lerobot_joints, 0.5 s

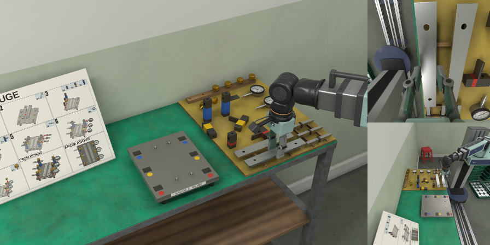R joints 60 83 31 31 0 -83 120, 313 -449 44, 0 0 -100, 2 -100 0, 30. Torso joints 702. Base. Camera 1013 339 926, -35 -72 -60, -89 45 -3
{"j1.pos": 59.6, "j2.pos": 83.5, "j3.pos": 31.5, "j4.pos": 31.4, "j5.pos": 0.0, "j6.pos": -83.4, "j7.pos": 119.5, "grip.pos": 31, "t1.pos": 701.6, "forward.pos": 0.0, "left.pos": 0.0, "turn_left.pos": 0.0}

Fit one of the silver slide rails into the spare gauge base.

{"j1.pos": 52.7, "j2.pos": 90.7, "j3.pos": 73.9, "j4.pos": 73.9, "j5.pos": -0.1, "j6.pos": -90.6, "j7.pos": 96.2, "grip.pos": 1, "t1.pos": 701.8, "forward.pos": -0.2, "left.pos": 0.1, "turn_left.pos": 0.0}
